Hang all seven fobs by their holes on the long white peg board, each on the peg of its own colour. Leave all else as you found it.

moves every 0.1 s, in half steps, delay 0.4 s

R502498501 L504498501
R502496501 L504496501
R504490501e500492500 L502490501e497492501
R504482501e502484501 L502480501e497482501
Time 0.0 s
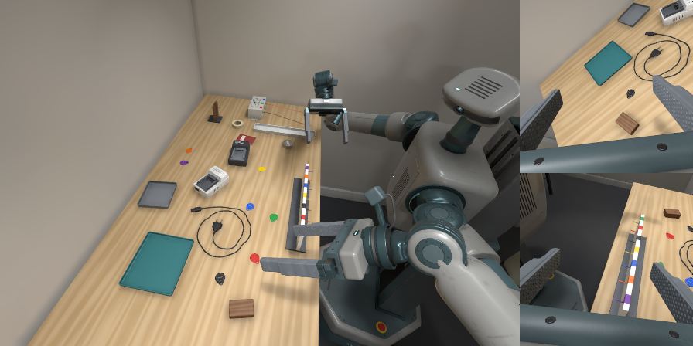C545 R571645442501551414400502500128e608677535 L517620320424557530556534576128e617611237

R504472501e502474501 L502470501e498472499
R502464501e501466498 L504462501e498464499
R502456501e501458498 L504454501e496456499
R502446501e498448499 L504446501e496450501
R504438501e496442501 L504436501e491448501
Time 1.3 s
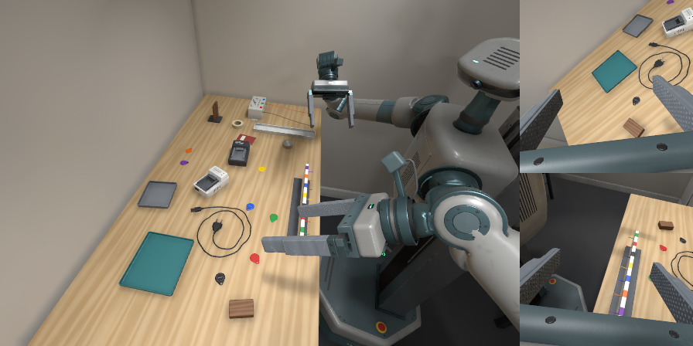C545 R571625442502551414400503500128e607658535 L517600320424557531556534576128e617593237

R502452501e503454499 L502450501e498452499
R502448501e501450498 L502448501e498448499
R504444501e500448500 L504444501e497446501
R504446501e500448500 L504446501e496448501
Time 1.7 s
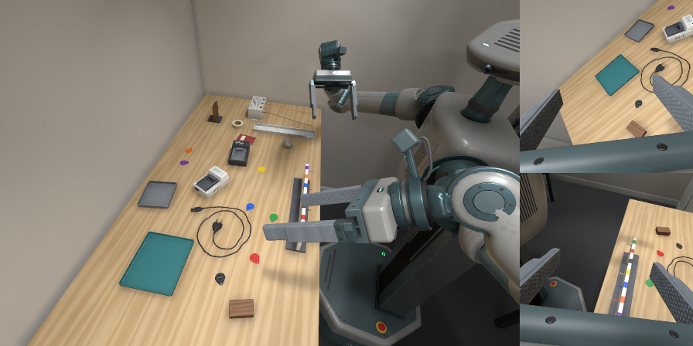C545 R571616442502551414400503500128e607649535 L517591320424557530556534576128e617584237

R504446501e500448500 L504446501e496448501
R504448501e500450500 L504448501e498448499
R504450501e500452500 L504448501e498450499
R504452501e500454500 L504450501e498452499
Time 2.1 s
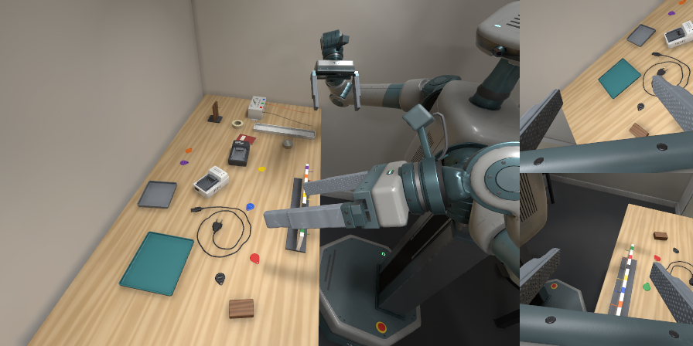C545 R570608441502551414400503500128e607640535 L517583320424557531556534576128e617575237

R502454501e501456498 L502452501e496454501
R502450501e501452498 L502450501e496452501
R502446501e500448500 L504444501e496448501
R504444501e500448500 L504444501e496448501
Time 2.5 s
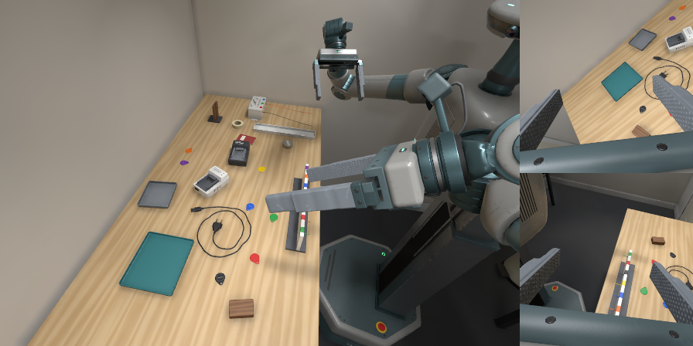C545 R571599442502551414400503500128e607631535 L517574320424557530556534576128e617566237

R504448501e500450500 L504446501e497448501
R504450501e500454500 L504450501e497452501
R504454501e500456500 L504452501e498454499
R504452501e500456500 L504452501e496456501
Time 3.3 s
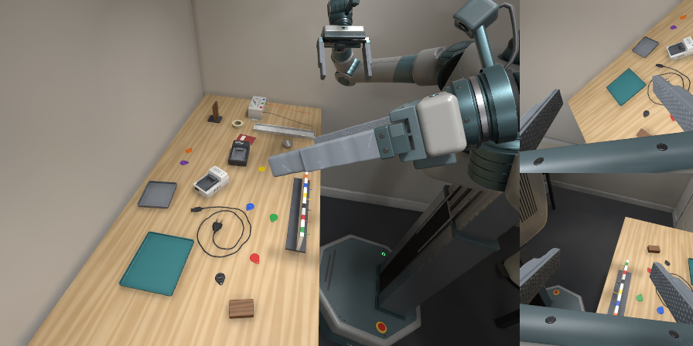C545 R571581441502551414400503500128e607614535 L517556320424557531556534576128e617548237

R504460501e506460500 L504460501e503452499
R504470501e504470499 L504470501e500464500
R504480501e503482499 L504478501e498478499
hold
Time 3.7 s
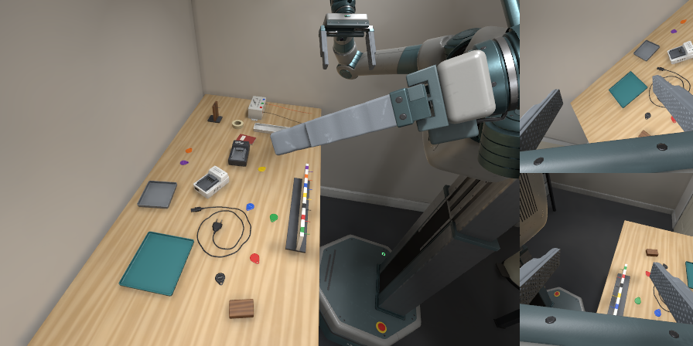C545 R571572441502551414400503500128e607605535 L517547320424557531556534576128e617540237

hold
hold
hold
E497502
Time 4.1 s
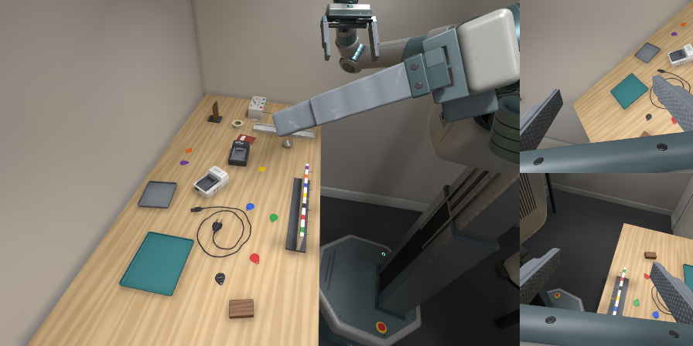C545 R571567441501551414400502500128e608599535 L517542320424557530556534576128e618533237

E478512
E448528
E418545
E401554
E405552
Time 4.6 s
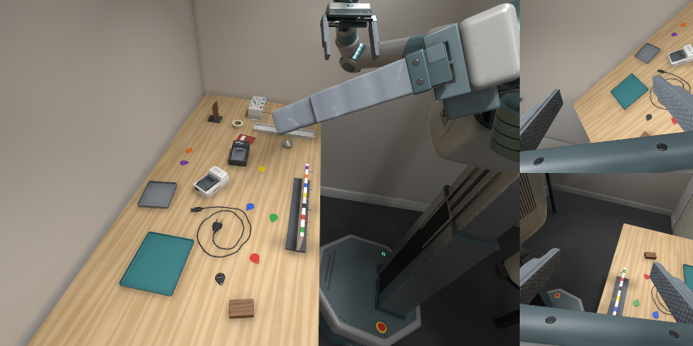C545 R570566441501551414400503500128e608599535 L517541320424557531556534576128e618532237

E431538
hold
hold
hold
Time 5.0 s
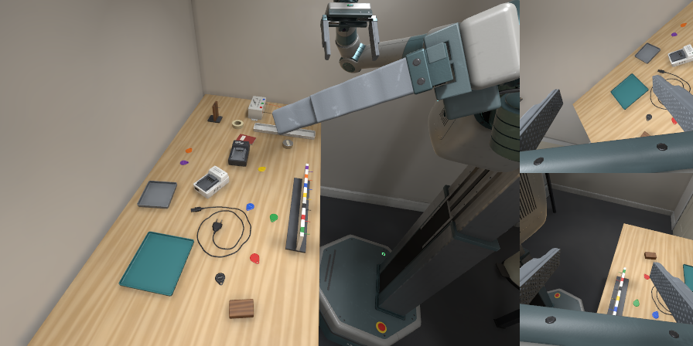C545 R571566441501551414400503500128e608599535 L517541320424557531556534576128e618532237

hold
hold
hold
L502502502500500500460
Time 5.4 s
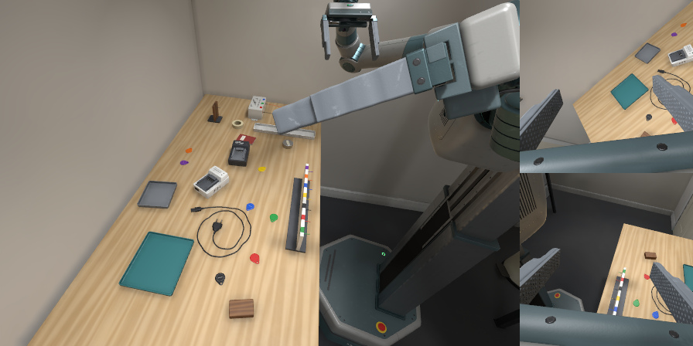C545 R571566441501551414400503500128e608599535 L517541320424557531556534576128e618532237

L495522503500500500460
L487548505500502500460
R502498502 L475584507502506500482
L465612511502510500500
L462632516504516497500
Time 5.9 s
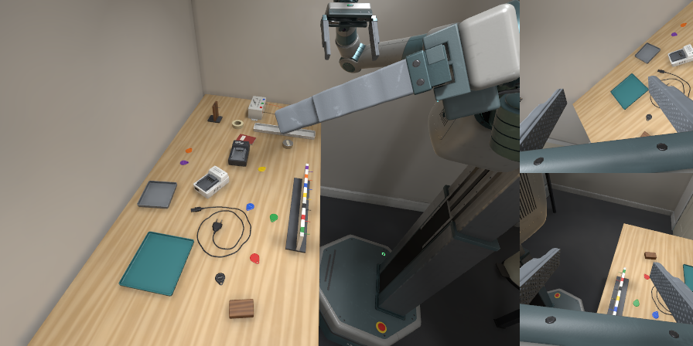C545 R571566441501551414400503500128e608599535 L517542320424557531556534576101e618532237

L461638520505522495500
L464642524505528493500
L467642527507532493500
L470642533507536493500
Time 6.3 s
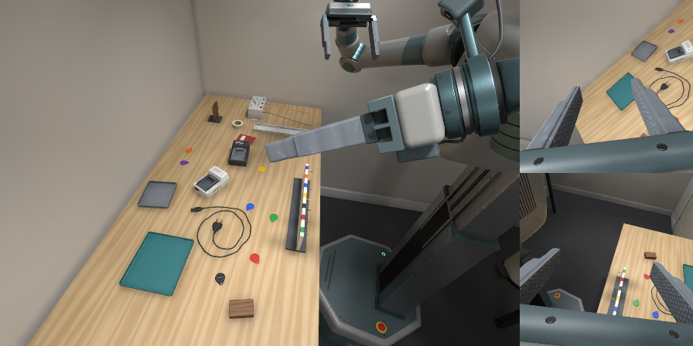C545 R570566442501551414400503500128e608599535 L511557321426557534559533574070e618535236

L471640537506538491500
L474638542504536491500
L477636547504536491500
L483634556504536489500
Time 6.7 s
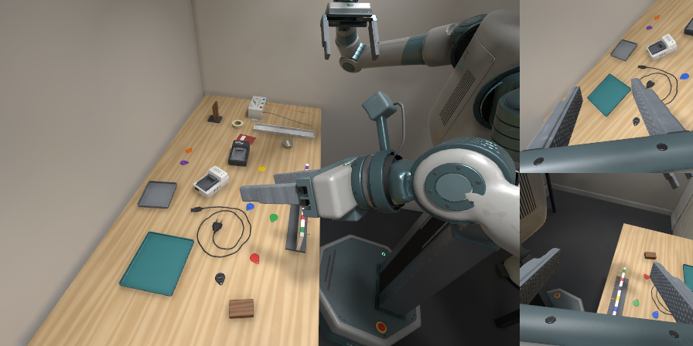C545 R570566442501551414400503500128e608599535 L504583325435559549573527563070e613537236

L488632564502538489500
L495626576502538489500
L503622585500538490500
L511616596500536490500
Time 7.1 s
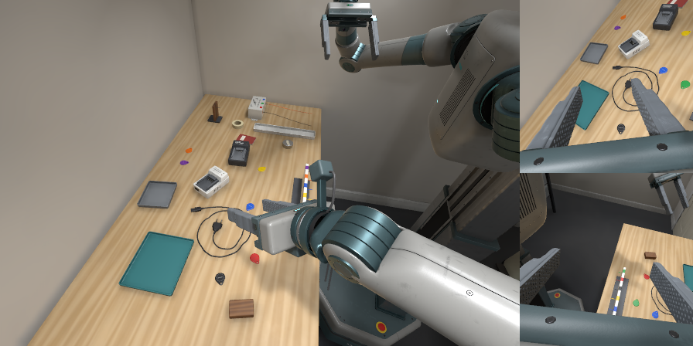C545 R570566441501551414400503500128e608599535 L499605332450560562585522548070e597543237

L517608603500536490500
L518604609498536490500
L518600611498538490500e393580585
L517598613496536491500
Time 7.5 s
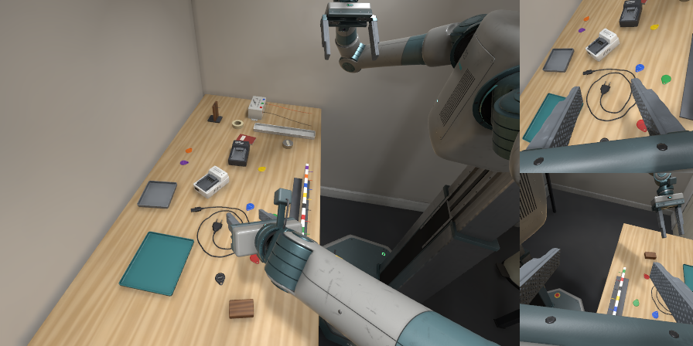C545 R570566441501551414400503500128e608599535 L497631346472561574596514524070e578556243

L510596612496536491500
L509596615496532491500
L502596614496526493500
L498594613497520495500
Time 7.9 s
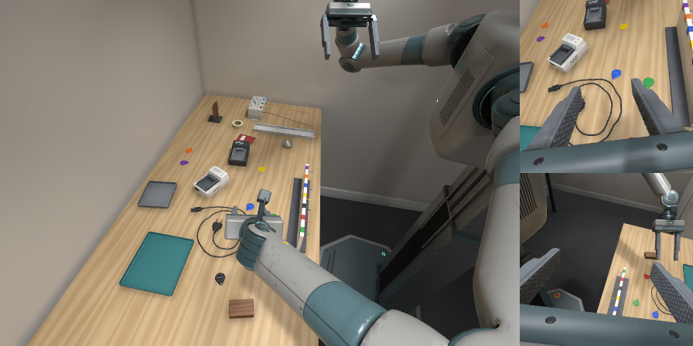C545 R570566441501551414400503500128e608599535 L500650366494563578600507502070e559570255

L495588607498514498500
L493572589498508500500
L493554569
L496528540498500500500
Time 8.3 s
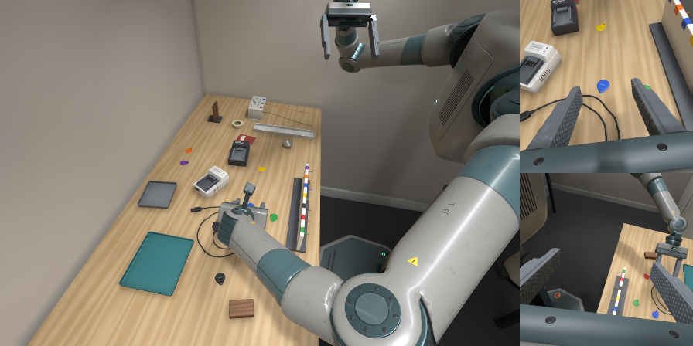C545 R570566442502551414400503500128e607599535 L500668386513564576598501482070e543585274

L497510517
R504498499
L502498500
hold
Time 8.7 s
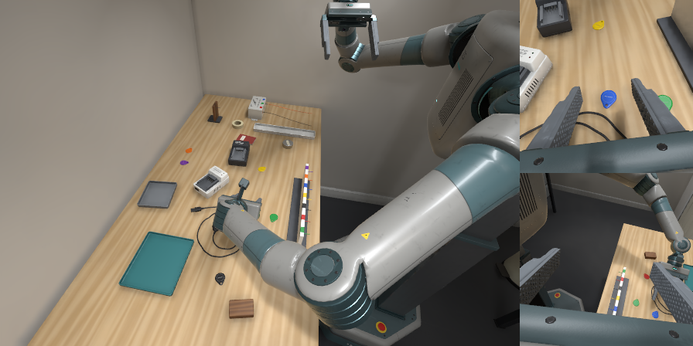C545 R570566442502551414400503500128e607599535 L498679400518564575597500477070e535597291

hold
hold
hold
L504496499
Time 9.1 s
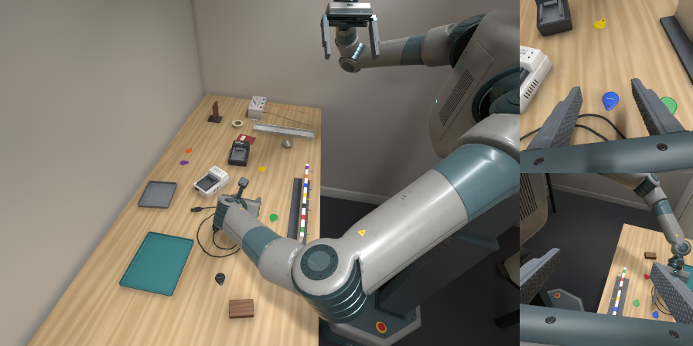C545 R571566442501551414400503500128e607599535 L498681402518564575597500477070e534598294

hold
hold
L502496502
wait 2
L505516513500500500473
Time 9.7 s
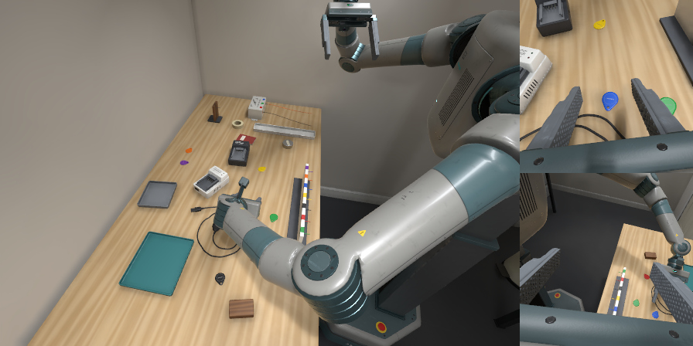C545 R571566442501551414400503500128e608599535 L498681402517564575597500477070e534598293

L509534527
L513554534e495536546
L511564533500500502500
L509564525
L507556515
L505542507
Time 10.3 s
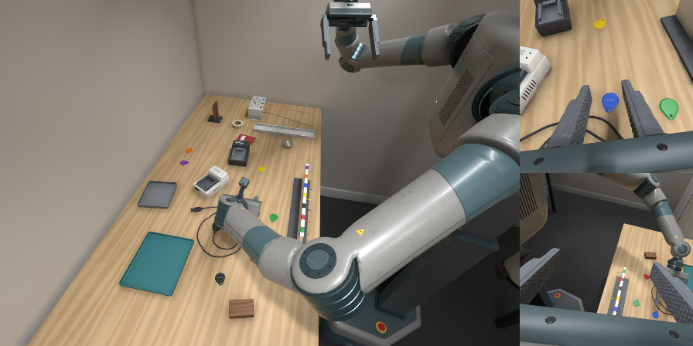C545 R571566442501551414400503500128e608599535 L499683404518564575597500477043e534599295

L503528504
L502516500
hold
hold
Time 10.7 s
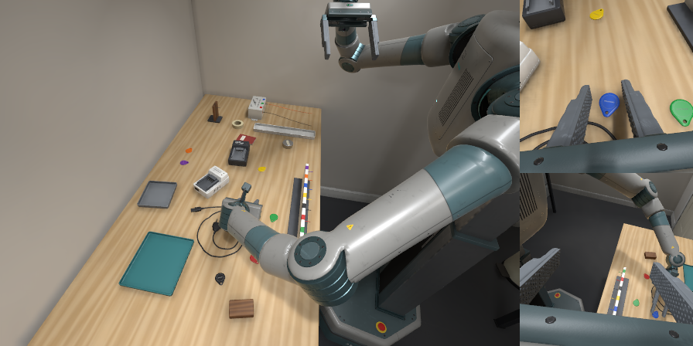C545 R570566442502551414400503500128e607599535 L500694409518564575597500477043e535607302

L502502500498500500485
hold
hold
hold
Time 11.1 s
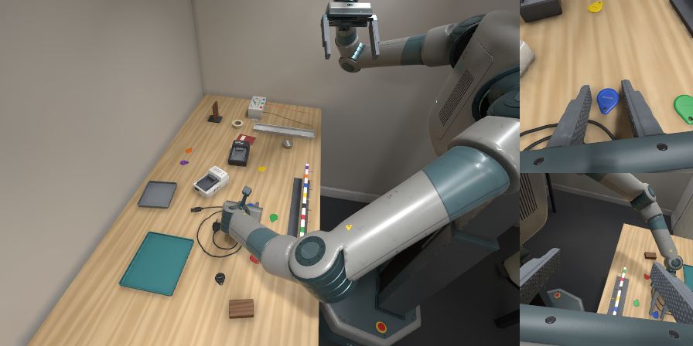C545 R571566442501551414400502500128e607599535 L500698409517564575597500477043e536609304

L502498502500500500496
L502482502
L504460499
L506428499
L513408493
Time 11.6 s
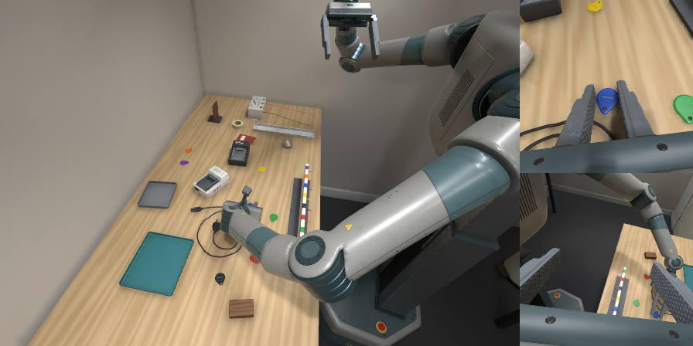C545 R571566442501551414400503500128e607599535 L500698409518564575597500477031e535609304

L521392492
L530390488e488426451
L538392486
L544400485
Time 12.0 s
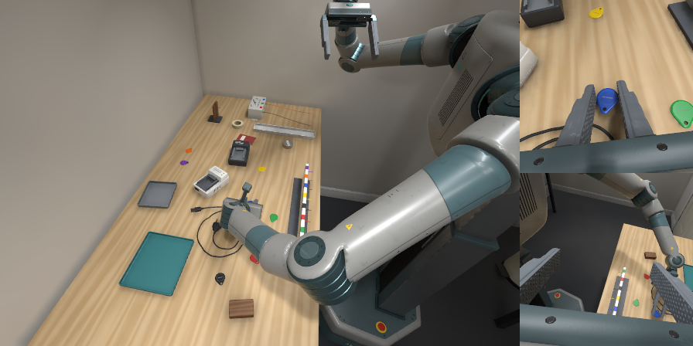C545 R570566442502551414400503500128e607599535 L500693409517565574597500477031e534605301

L545416483
L542434485
L529460490
hold
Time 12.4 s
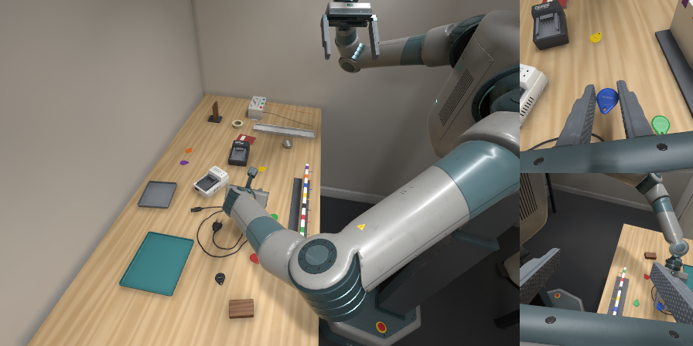C545 R571566442501551414400503500128e607599535 L504676408517565574597501477031e533592292

L506494499
hold
hold
B499500501
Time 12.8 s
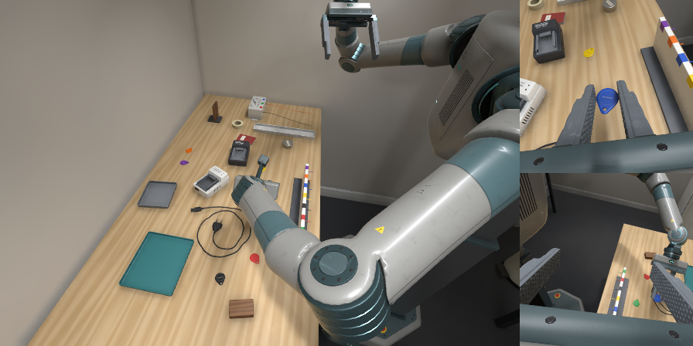C545 R571566442502551414400503500128e607599535 L511661405517564575597500477031e534583285

B492503508
B478508520
B463513533
B453517542
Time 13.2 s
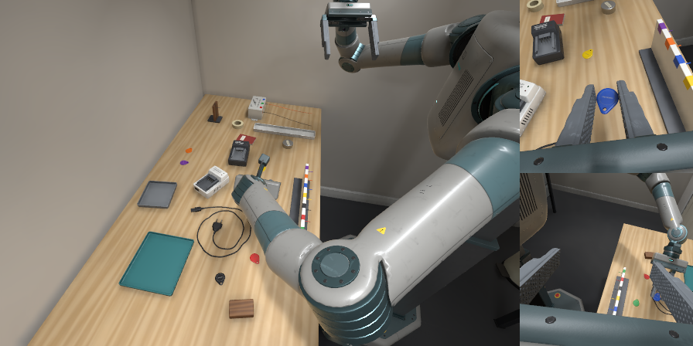C545 R570566442502551414400503500128e607599535 L512661405518564575597500477031e534583284

B450518545
B453516542
B462513534
B477508522
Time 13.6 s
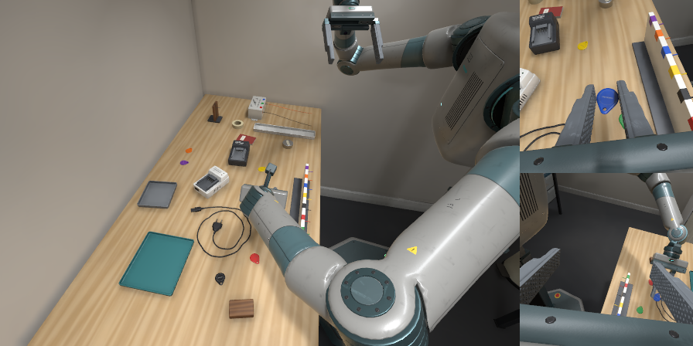C545 R574567433507550414400503494128e607599526 L517662392514565575598499482031e547583271

hold
hold
hold
hold
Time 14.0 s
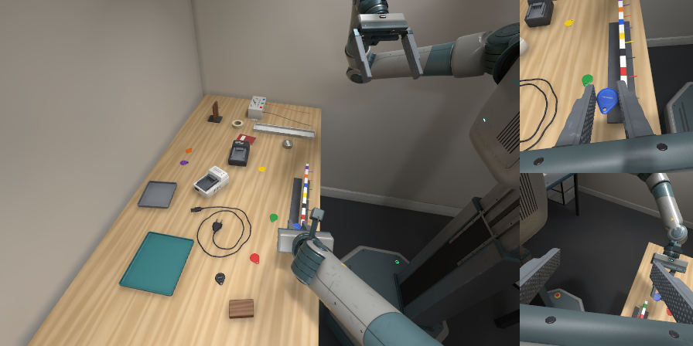C545 R588566407516551416402502483128e607599505 L535660361504564577600501494031e579583246

hold
hold
hold
hold
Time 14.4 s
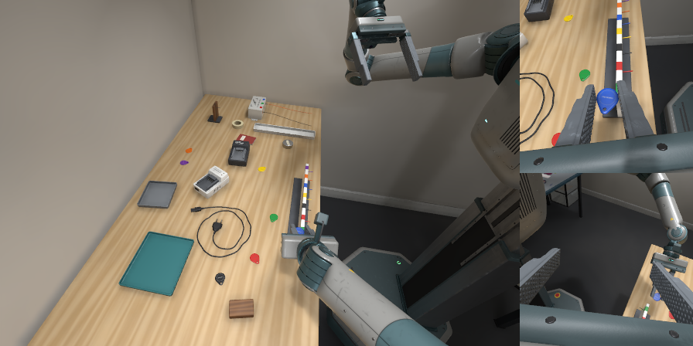C545 R587567406518550416402503481128e607599503 L537662359503564576600500496031e582584244

hold
hold
hold
hold
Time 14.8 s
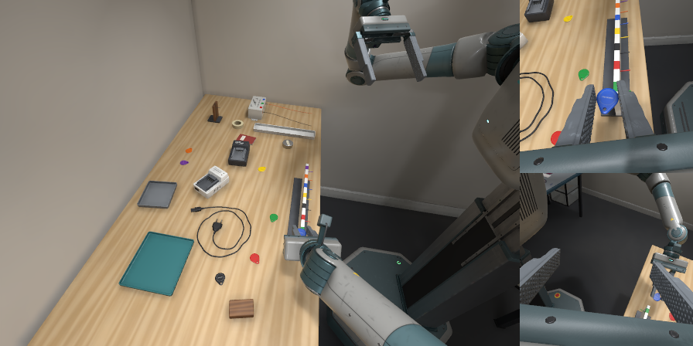C545 R589566404518551416402502480128e607599503 L538661357503564577600500496031e583583243

hold
Le502510502
Le508524502
Le512532502
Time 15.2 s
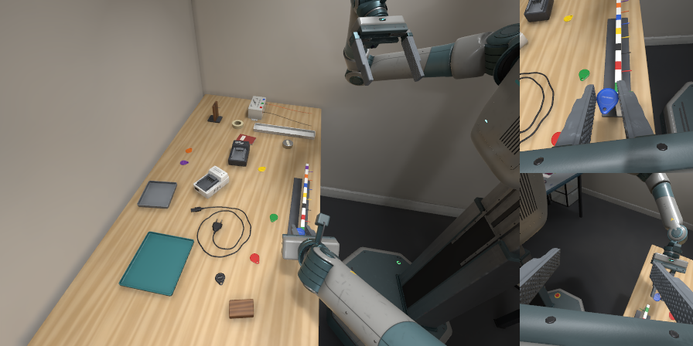C545 R588566405518551416402503480128e607599503 L538661358503564577600500496031e583583243

Le516536500
Le516538502
L508498508502498498500e516540504
L520500526508494494500e512534506
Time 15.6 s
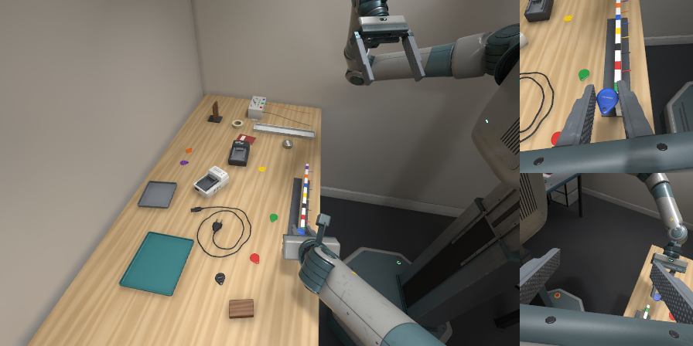C545 R588566405518551416402503480128e607599503 L538661357503564577600500496031e584585243

L534500546518480484500
L542502560530458470500
L544502560540438456500
L538502550544430450500
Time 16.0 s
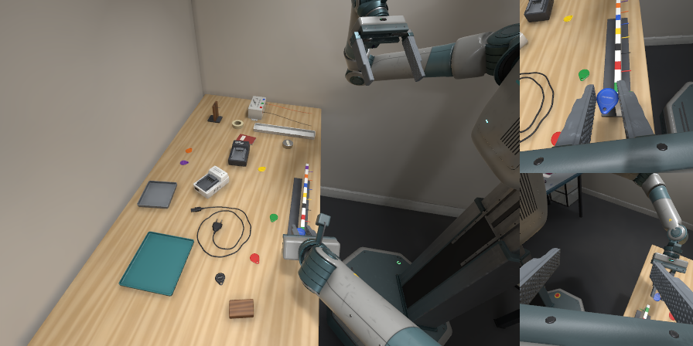C545 R588566405518551416402503480128e607599503 L538661358503564577600500496031e587591243

L530502538546428446500
L524502532546430444500
L522504530548432442500
L522506528548436438500
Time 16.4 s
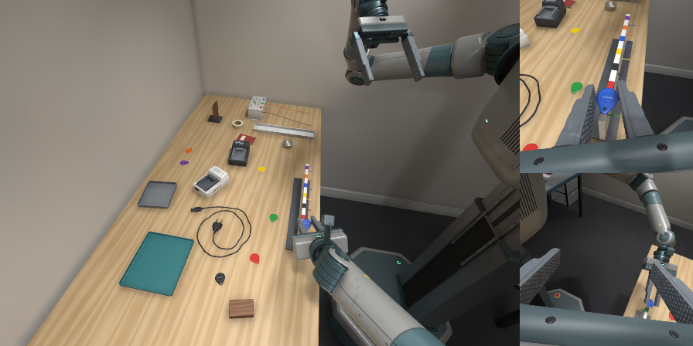C545 R588566405518551416402503480128e607599503 L544662367495552585597483516031e591597242

L522508524550438432500
L524508524552442428500
L524510524552444426500
L526512528554448424500
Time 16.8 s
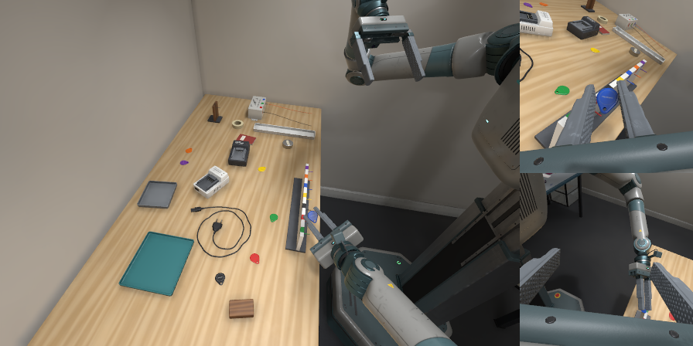C545 R588566405518551416402503480128e607599503 L549662373471532590571444543031e602609241

L528514530554450422500
L530514532556454422500
L530514532556454422500
L532514532556456422500
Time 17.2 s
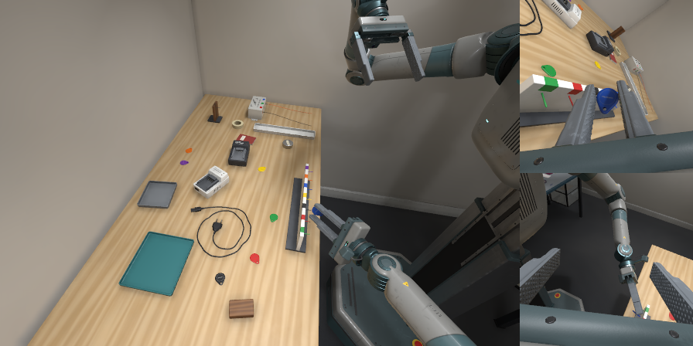C545 R588566405518551416402503480128e607599503 L552664378451522584523410537031e618626246

L534514534556456420500e576560572
L534512536556458420500
L536512538558458420500
L536512540556458422500
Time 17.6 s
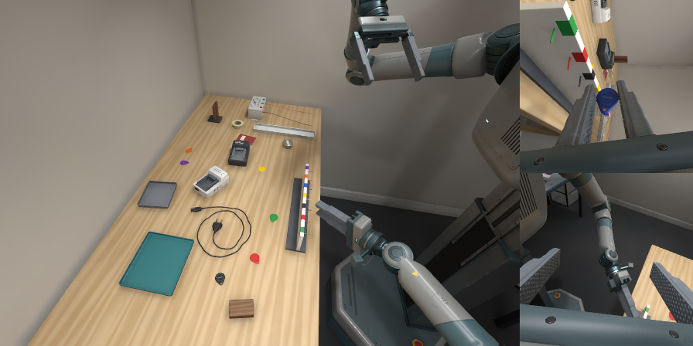C545 R588566405518551416402503480128e607599503 L557667383438521575471404503031e634641256

L538512542556456422500
L538512544554456420500
L538510544554456420500
L536510544552456418500
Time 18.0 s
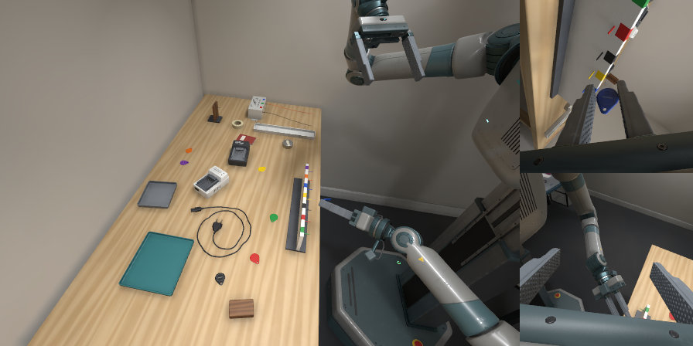C545 R589566405518551416402503480128e607599503 L562669389432528567437430465031e648651269

L536514546548454418500
L536518550544454416500e557512644
L530530554536454418500e543506652
L514552556524458424500e507502646
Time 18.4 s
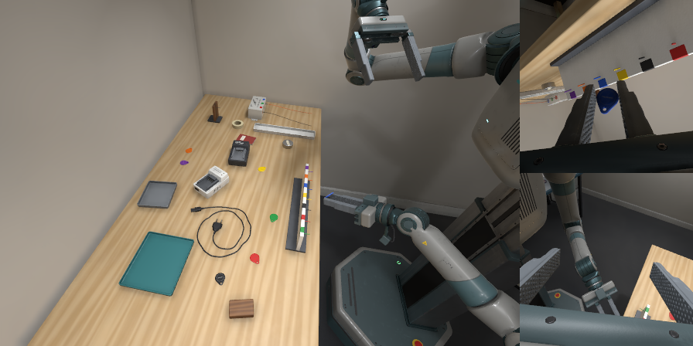C545 R589566405518551416402503480128e607599503 L569672398431541560431490428031e664658288

L494564554510466440500e478498626
L474554540498480464500
L466532522494492486500
L476514506
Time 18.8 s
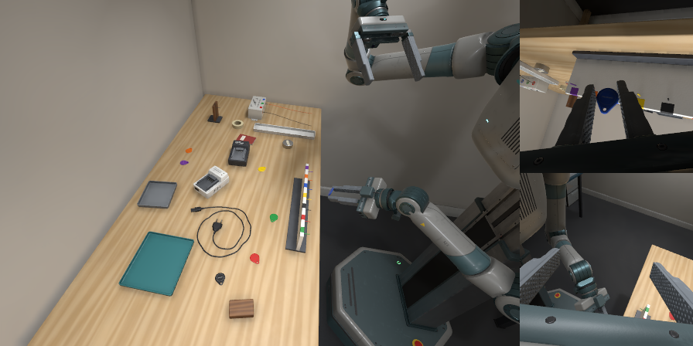C545 R589566405518551416402503480128e607599503 L575676406440557556462541417031e675660313

hold
L500498498
hold
hold
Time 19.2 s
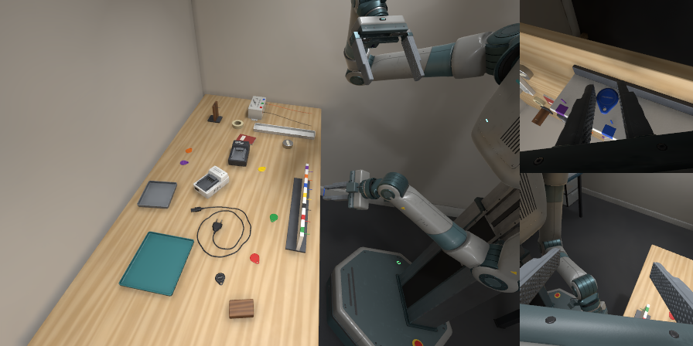C545 R588566406518551416402503480128e607599503 L572685415449571549488551415031e670660330

hold
hold
L500498496
hold
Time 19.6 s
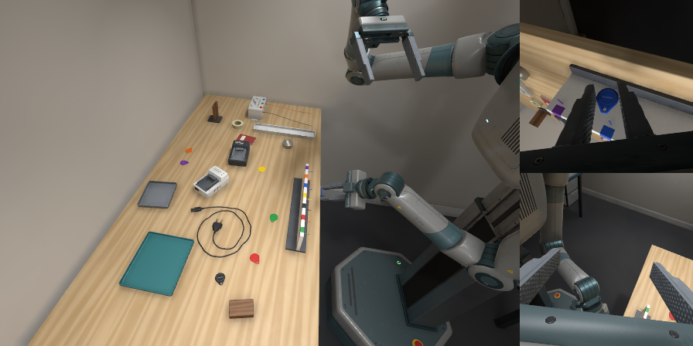C545 R589566405518551416402502480128e607599503 L570686415449571549488550414031e669660331

hold
hold
L490496498
L478494496
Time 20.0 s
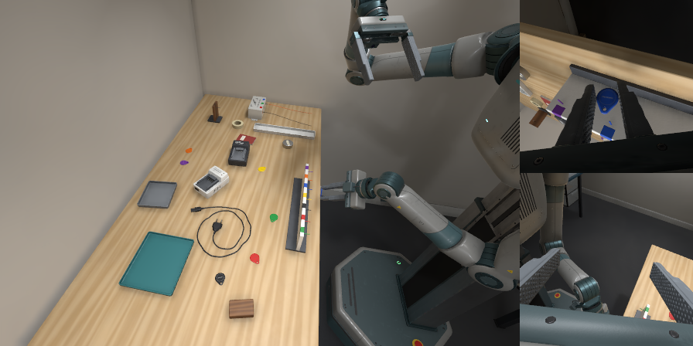C545 R588566405518551416402503480128e607599503 L570686415449571549488550414031e669660331

L470494498
L470494498498498500500
L474496500
L482498500
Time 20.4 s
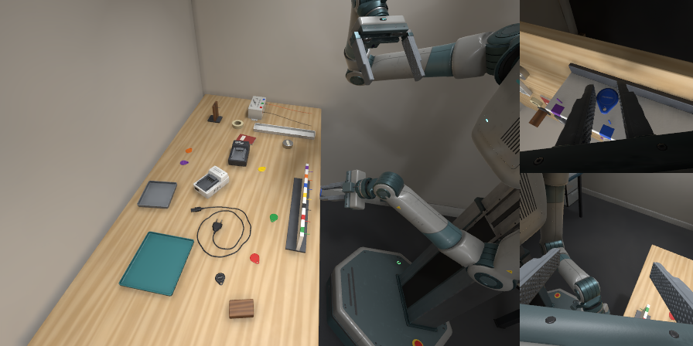C545 R589566405518551416402502480128e607599503 L570686415449571549488550414031e668660331

L488500500500500500500
L492498500
L492498498
L492500498
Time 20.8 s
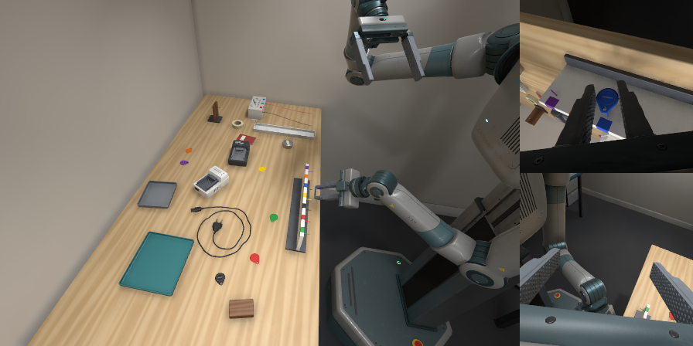C545 R588566405518551416402503480128e607599503 L564685415449572548489549414031e664661332

L492500500
L492500500
L490500502
L488500500
